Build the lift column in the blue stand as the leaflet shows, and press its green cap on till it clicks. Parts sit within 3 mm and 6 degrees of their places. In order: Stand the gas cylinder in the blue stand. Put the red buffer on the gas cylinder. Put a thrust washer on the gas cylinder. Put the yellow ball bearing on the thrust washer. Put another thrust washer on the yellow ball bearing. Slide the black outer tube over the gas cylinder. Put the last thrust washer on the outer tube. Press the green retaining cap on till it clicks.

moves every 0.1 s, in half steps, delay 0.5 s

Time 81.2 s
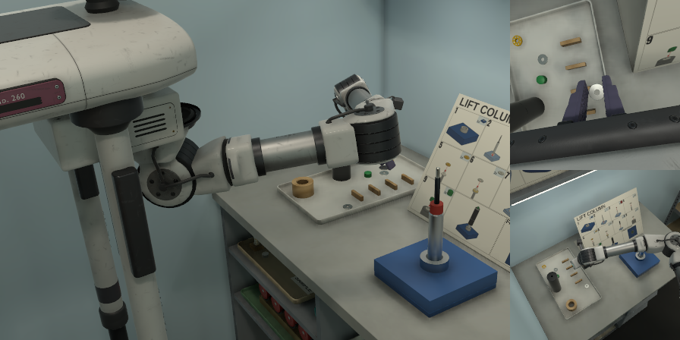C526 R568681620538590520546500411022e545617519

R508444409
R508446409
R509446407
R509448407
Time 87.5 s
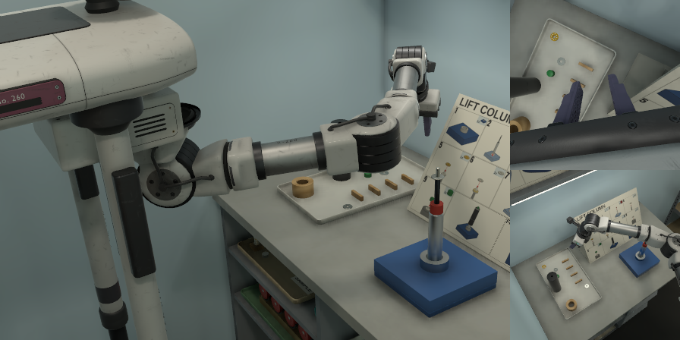C526 R586666631517589541593500462038e545622522

R479568584502482499500
R480568573502484499500
R485564556501488498500
R490554535501492498500
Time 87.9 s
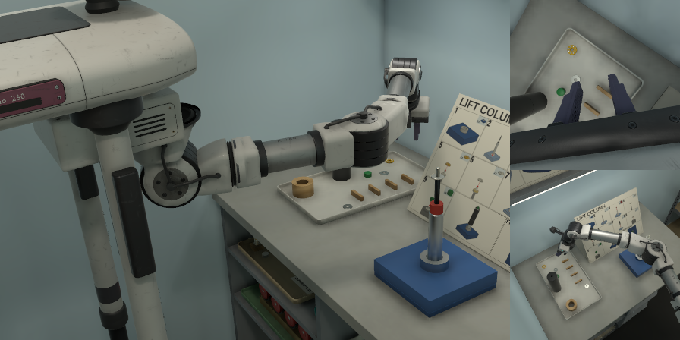C526 R583678652510589544597500477038e543629543

R497536518
hold
R500504500
hold
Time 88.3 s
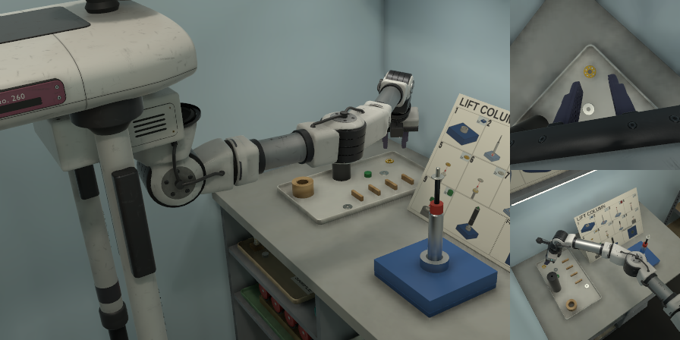C526 R579691670504589546600500491038e534637563

hold
R499502502
R499506504
R499510504
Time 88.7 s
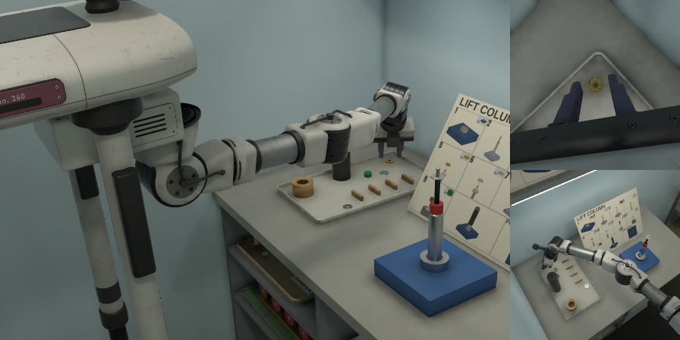C526 R578699675503589546600500494038e528640571

R499510502
R502512501
R500510500
R499510502
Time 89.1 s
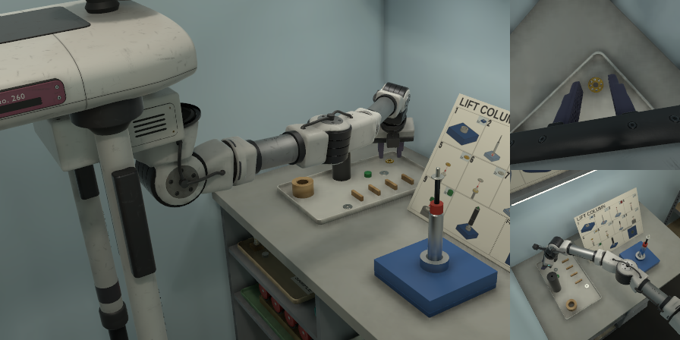C526 R578700675503589546600500494038e529640571

R500508500
R500508500
R500506500
R500500500
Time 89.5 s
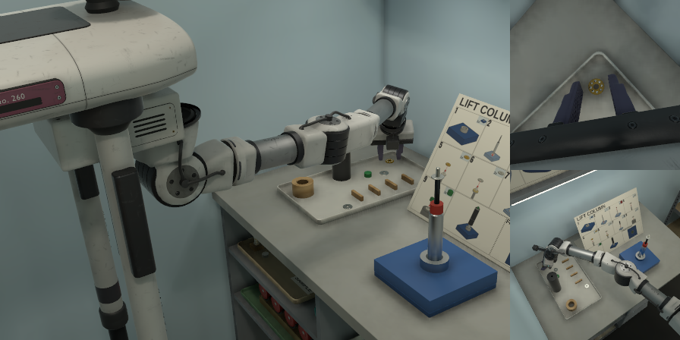C526 R578702675503589546600500494038e527642572

hold
hold
hold
hold
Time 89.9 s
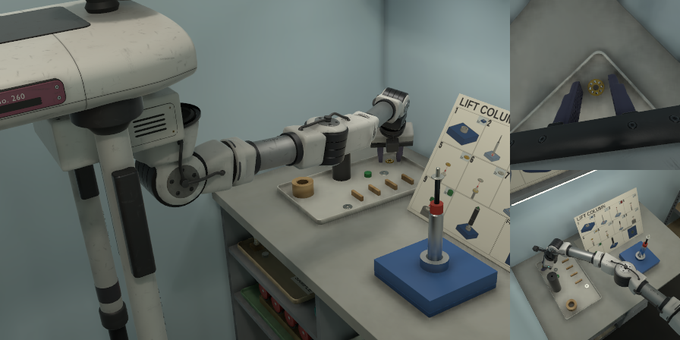C526 R577703675503589546600500494038e527642573

hold
R500500500500500500479
hold
hold
R500502500
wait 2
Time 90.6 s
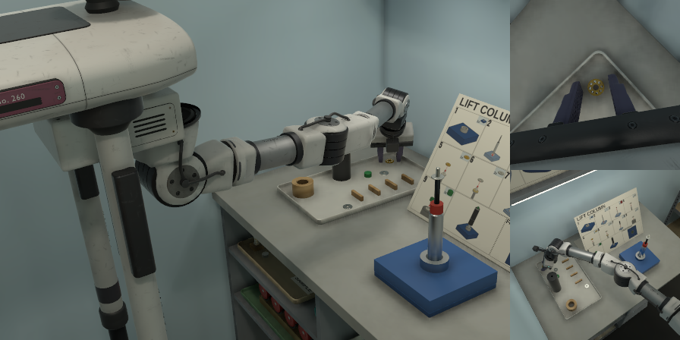C526 R577703675503589546600500494038e527642573

R500502500500500500493
R500502500500500500504
hold
hold
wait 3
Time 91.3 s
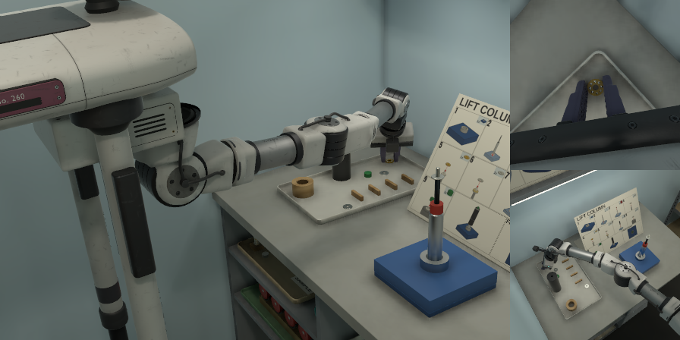C526 R577703675503589546600500494023e527642573

R500478492500502500500
R500456479500504500500
R502434457500508500500
R500428437499512502500
R499430420499516502500
R497434412499518502500
R497438405500520500500
R498440403499520502500
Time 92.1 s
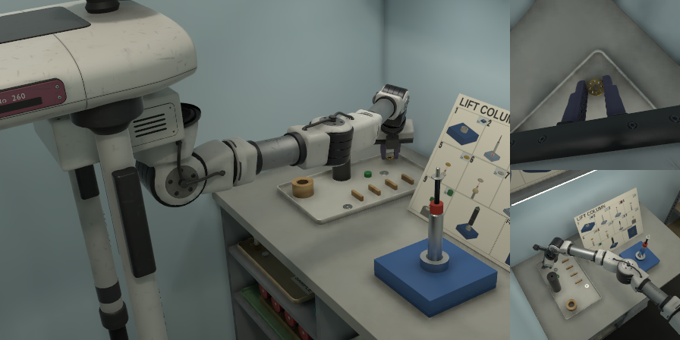C526 R577699673504589546600500492023e531640568

R498442403499520502500
R498444401499520502500
R498446401500522500500
R499448399499522502500
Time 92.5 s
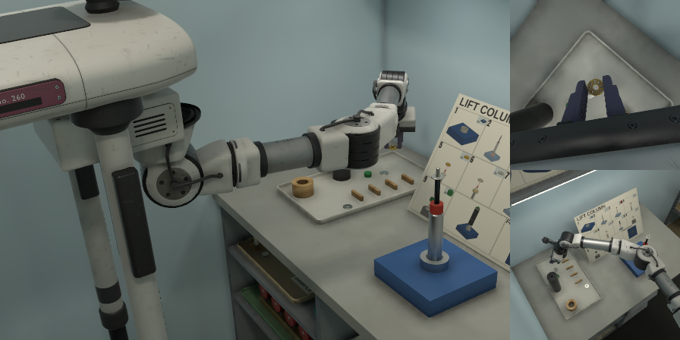C526 R577685658509589545598500481023e542632546

R499448399499520502500
R499448398499520502500
R497452397499522502500
R499452398500522500500
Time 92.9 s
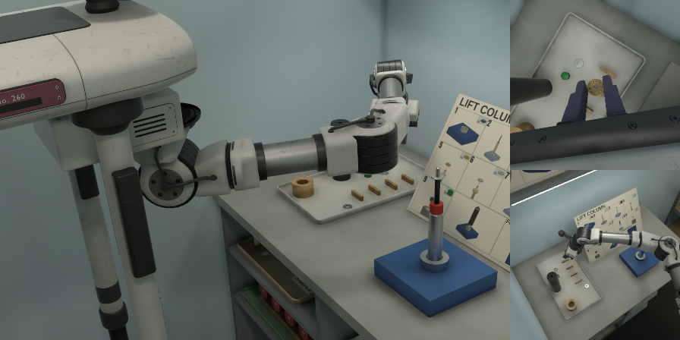C526 R576673637516589543594499467023e545624524

R499454398500522500500
R499452398500522500500
R498454395499522502500
R498456393499522502500e457486420
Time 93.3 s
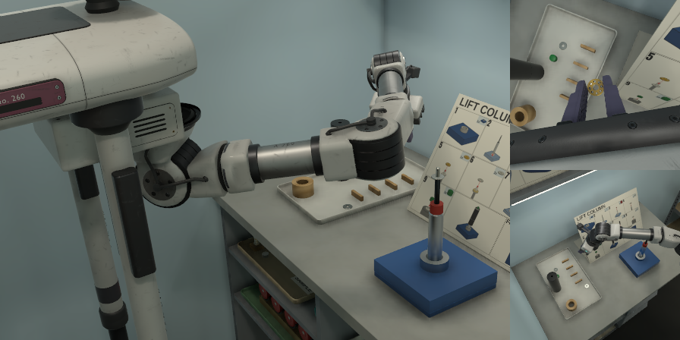C526 R576662615522589540588500452023e543617503

R498458393499522502500e453490421
R498458393500522500500e447484426
R498460393500522500500
R497462391500522500500
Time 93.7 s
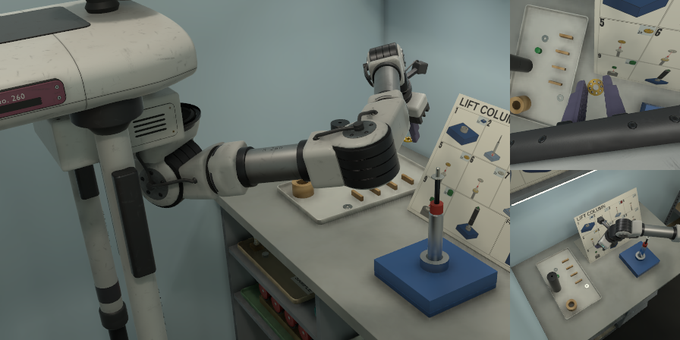C526 R575653594529588537579500439023e537610485

R498466389499522502500
R497472391499522502500
R498480395500522500500
R499492406500520500500
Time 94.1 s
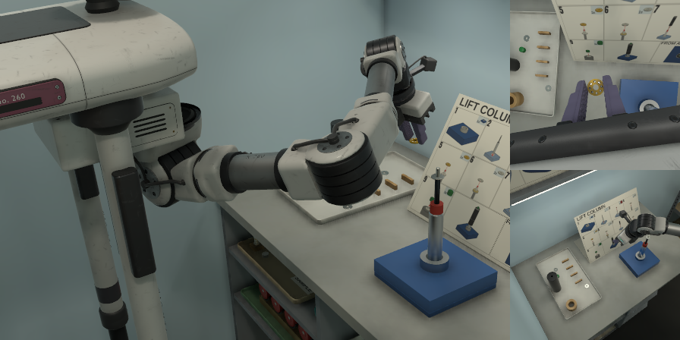C526 R574644571534589532568500427023e526607468

R500508431498516499500
R500520458498510499500
R499518481
hold
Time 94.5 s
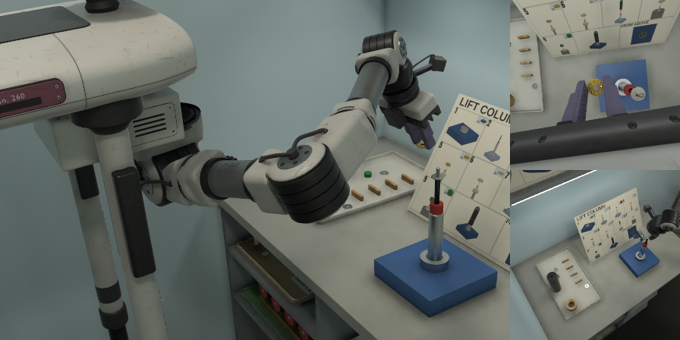C526 R574637548538589526555500417023e512605453

hold
R500500500
R502500501
R510502503
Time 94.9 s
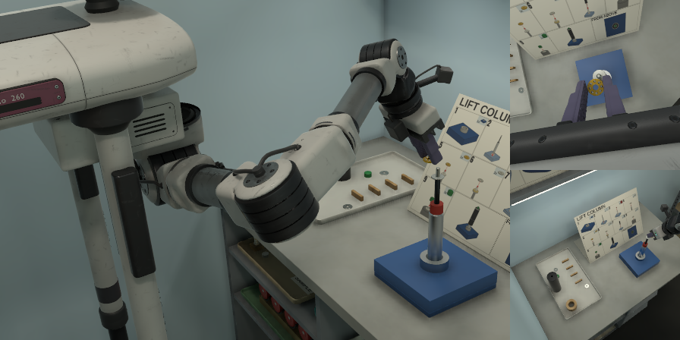C526 R573638532542589521545500411023e502608445

R519502508
R520504510
R516508509
R509510505
R503512503
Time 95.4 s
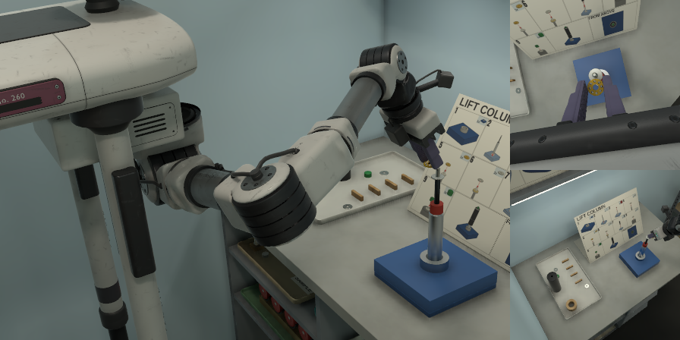C526 R573639532542589520545500411023e502608445

R500518500
R500520500
R500518500
R500516500
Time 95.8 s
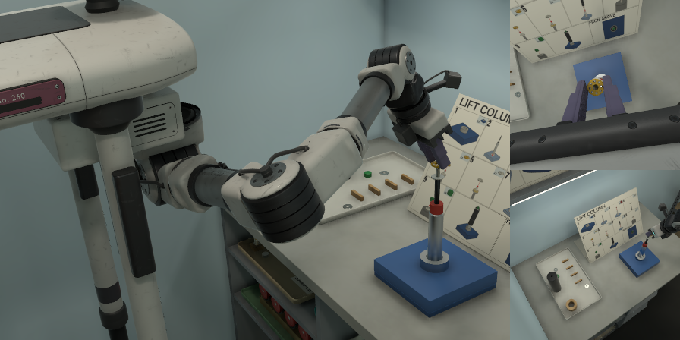C526 R577640534542589520545500411023e505608447

hold
hold
hold
R500500500500500500515
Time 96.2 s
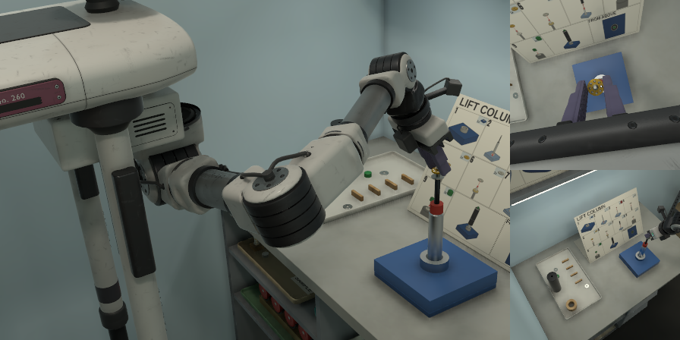C526 R577644534542589521545500411023e505609447

hold
hold
hold
hold
hold
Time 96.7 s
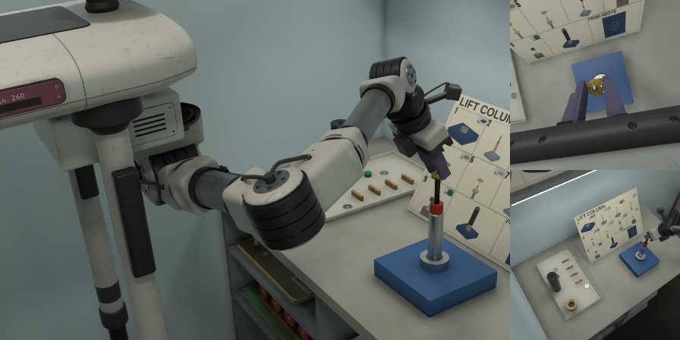C526 R577645534542589521545500411023e505610447

R499488502
R496466505
R489452522499494502500
R479452548499484502500
R470472572499478502500
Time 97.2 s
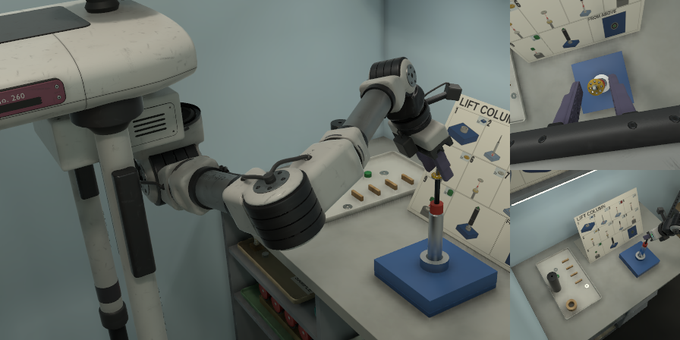C526 R577645534542589521545500411038e505610447

R463502589499474502500
R459528594499472502500
R460542592499472502500
R461550589499472502500
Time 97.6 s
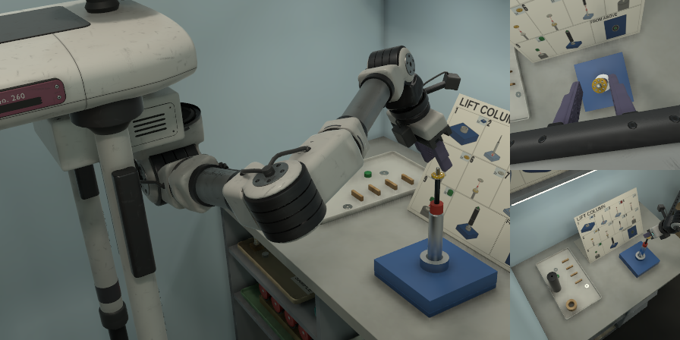C526 R576639536541589521546500411038e506607448

R462556585498472501500
R462558585498474501500
R463560583499476502500
R465562581499476502500
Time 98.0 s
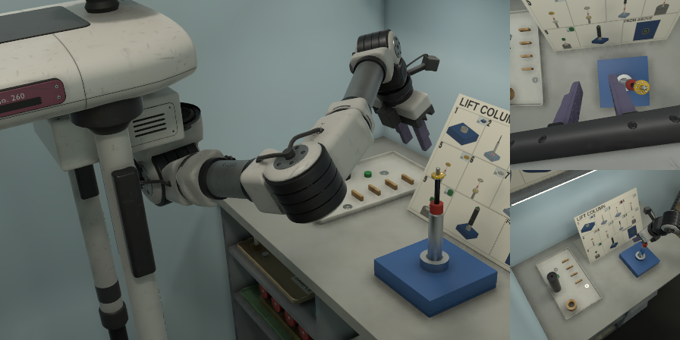C526 R569638553535589527561500421038e514605455

R466566578499474502500
R465566577500476500500
R465568575500476500500
R466570573498476499500
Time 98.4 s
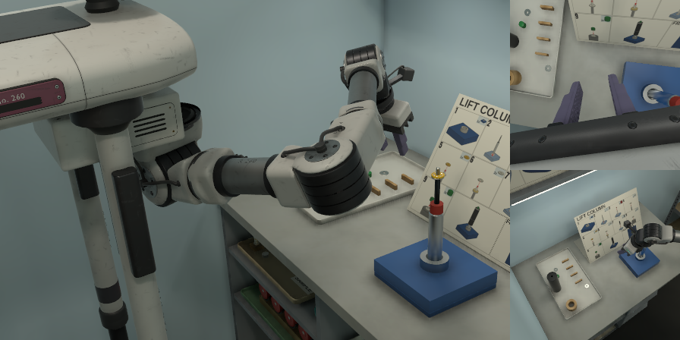C526 R561650571528590532576499435038e524608465

R468572572498478501500e533544564
R469574570499478502500e528544567
R469578568500480500500e524546568
R472578560498482499500
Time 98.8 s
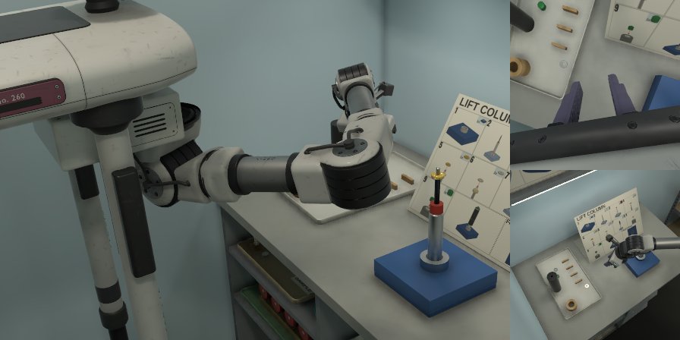C526 R554664588521591536586500450038e534614477

R474576551500484500500
R483566537500488500500
R489552522500492500500
R495534509
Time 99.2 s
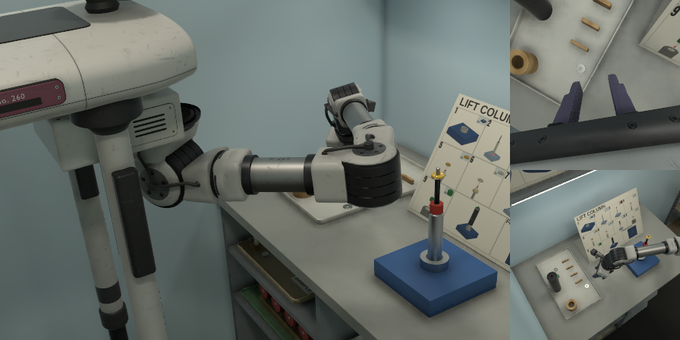C526 R547679604514592538594500465038e541622491

R497516503
hold
hold
R502500499
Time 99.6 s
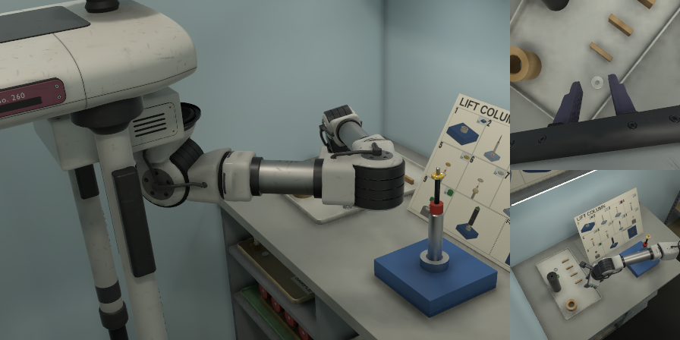C526 R542695615509592538597500476038e544631503

R505502497
R507506498
R507510498
R505510497
R502510499
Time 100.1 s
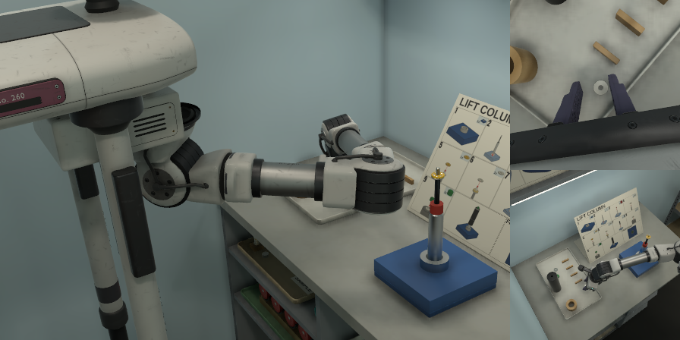C526 R541699616509592539597500478038e544634504

R500510500
R500510500
R500508500
R500506500
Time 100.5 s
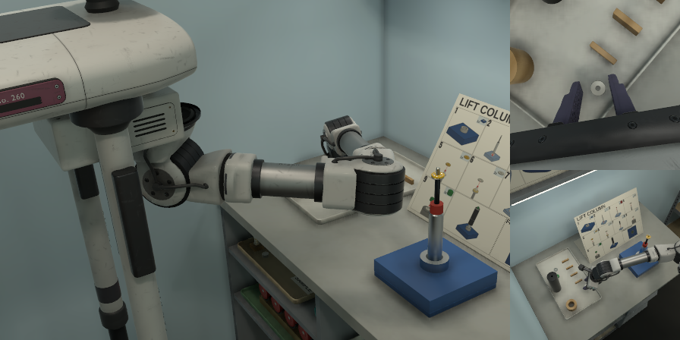C526 R543701616509592539597500478038e544635504

R500506500
R500506500
R500506500
R500506500
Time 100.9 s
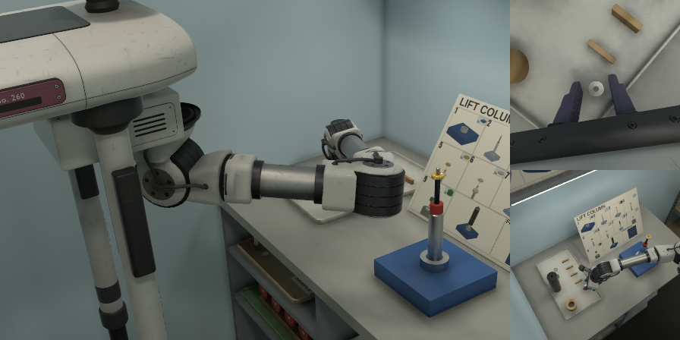C526 R543703615509592539597500478038e544636504

R500510500
R500500500
hold
hold
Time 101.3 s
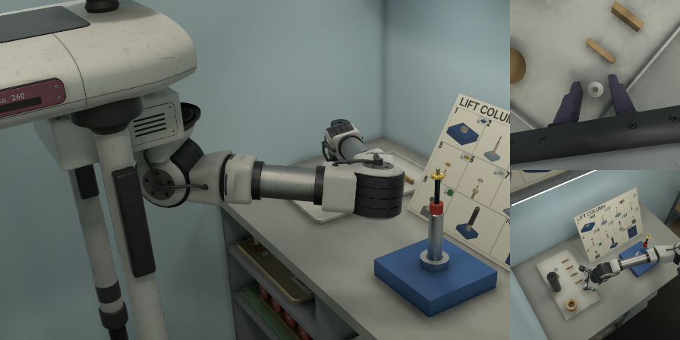C526 R543704615509592539597500478038e544636504

hold
hold
hold
R499500502500500500481
hold
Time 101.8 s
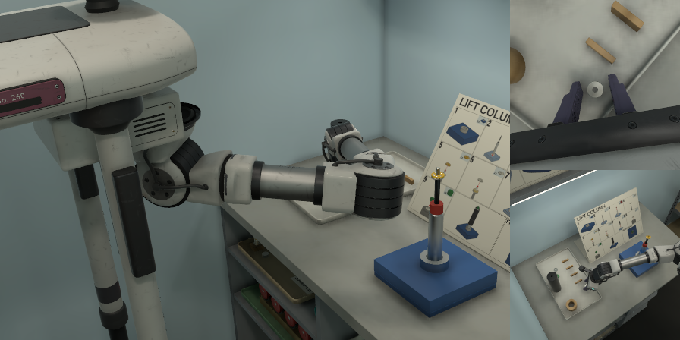C526 R543704615509592539597500478038e544636504

R500502500
hold
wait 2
R500502500500500500495
hold
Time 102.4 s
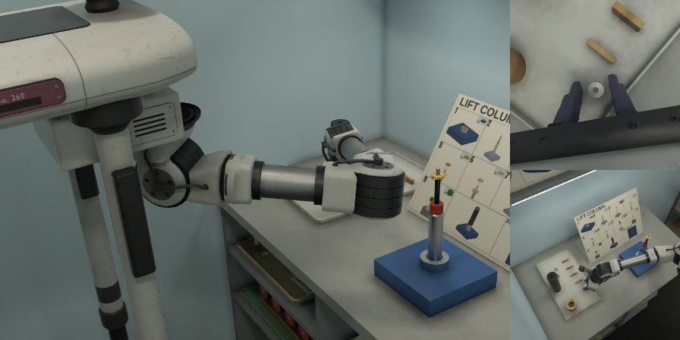C526 R543704616509592539597500478036e544636504

hold
R502480494500502500500
R504454487500504500500
R513432470500510500500
R521424452500514500500
R525420438500518500500
R527422429499522502500
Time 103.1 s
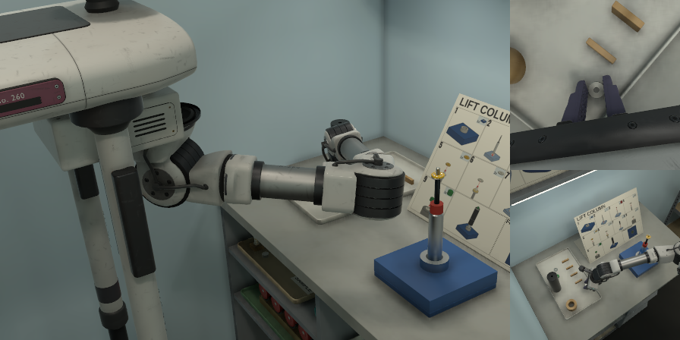C526 R543704616509592539597500478023e544636504

R531426424499524502500
R532430422500524500500
R532434420500524500500
R533436418500526500500
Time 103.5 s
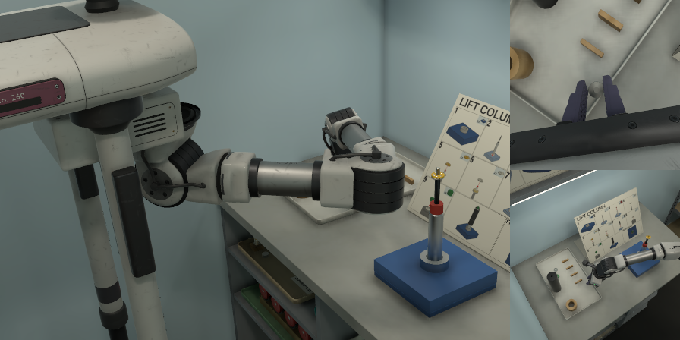C526 R545692609512592538596500471023e543629497

R536436415500526500500
R534438414498526499500
R534440414498526501500
R534442414499526502500
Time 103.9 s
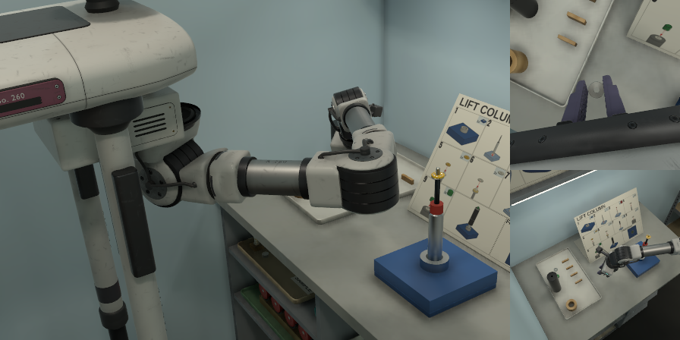C526 R551676594518592536590500456023e537620482

R535442412500526500500
R535444410500528500500
R536446408500528500500
R536448408500528500500
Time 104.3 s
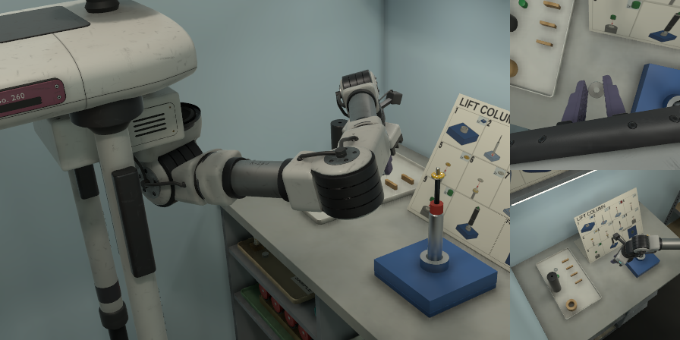C526 R558662575524592532580500439023e528613468

R532454414498526499500
R530462421498524499500
R525478437500520500500
R518492453500514500500
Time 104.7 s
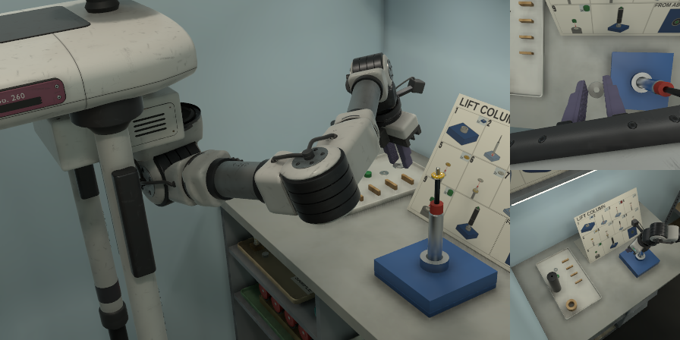C526 R565650557530592526566500425023e517608457

R509500476
hold
R500502500500502500500
hold
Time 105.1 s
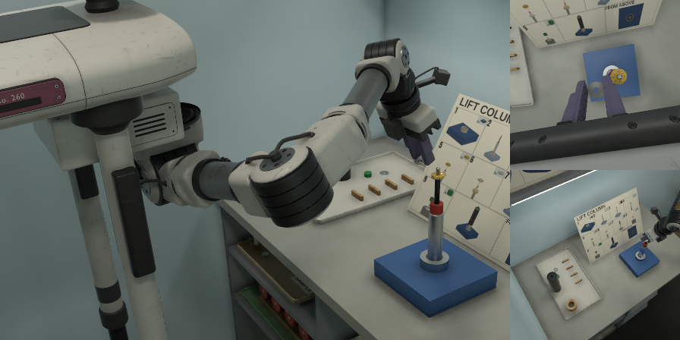C526 R572640539534592520551500414023e507604450

hold
R509500505
R518502510
R520504510
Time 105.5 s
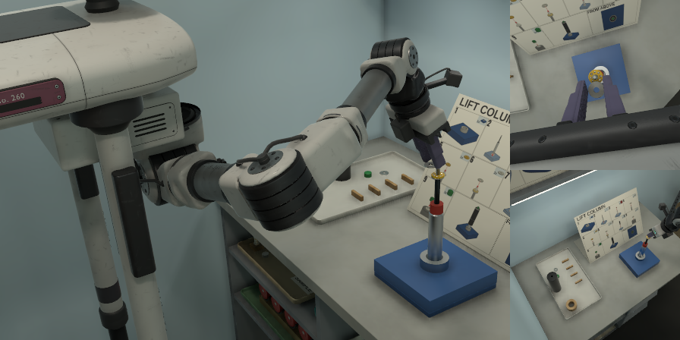C526 R574639532535592518545500411023e505604448

R516508509
R509510505
R501512502
R500512500
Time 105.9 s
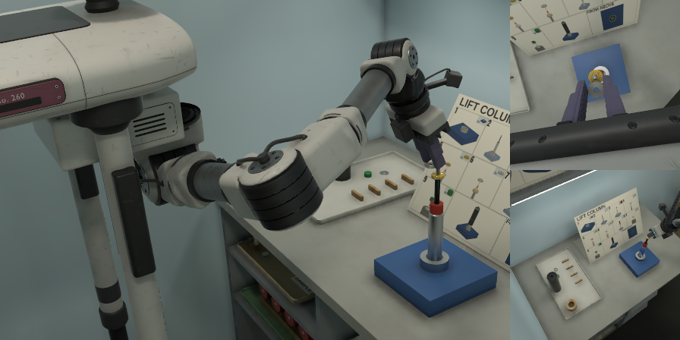C526 R575639533536592518544500410023e505604448

R500510500
R500512500
R500512500
R500508500
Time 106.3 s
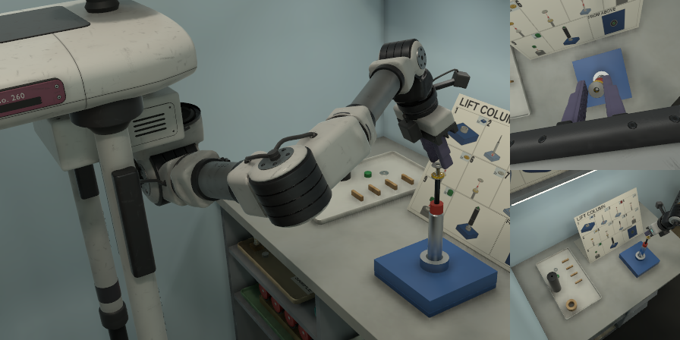C526 R578640534536592518544500410023e508604450

hold
hold
hold
R500500500500500500540
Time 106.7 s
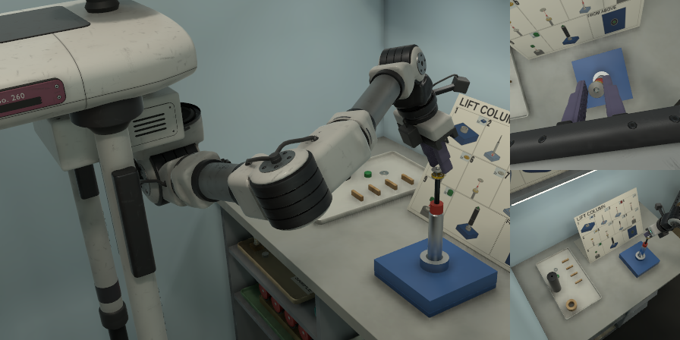C526 R578643534536592518544500410023e508605450

R500500500500500500540
R500500500500500500540
R500500500500500500540
R500500500500500500540
R500500500500500500540
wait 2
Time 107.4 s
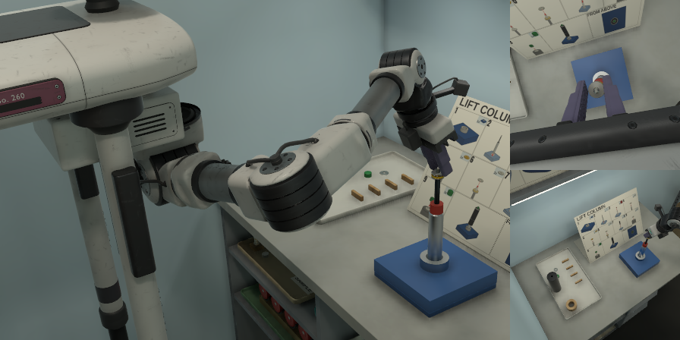C526 R578644534536592518544500410023e508606450

hold
hold
hold
hold
